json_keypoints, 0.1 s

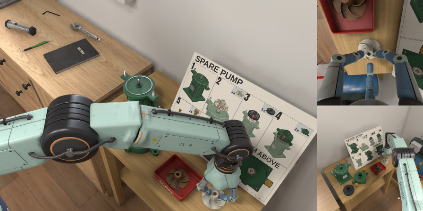R 602 -288 834, -1 0 -100, 93 -38 -1, 32, tips 0 -24 146, 21 12 146, -20 11 146. Camera 274 -511 1625, 34 56 -75, 84 -54 -2
{"arm": {"points": [603.1, -287.9, 953.6, 578.3, -278.0, 833.8, 626.3, -297.5, 833.5], "thumb": [0.0, -24.4, 146.0], "index": [21.2, 12.1, 146.0], "middle": [-19.8, 11.4, 145.8]}}

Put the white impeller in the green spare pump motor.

{"arm": {"points": [601.4, -286.9, 942.6, 581.2, -278.8, 822.8, 620.1, -294.5, 822.5], "thumb": [0.0, -19.4, 144.0], "index": [14.2, 8.1, 143.0], "middle": [-12.8, 7.4, 142.8]}}
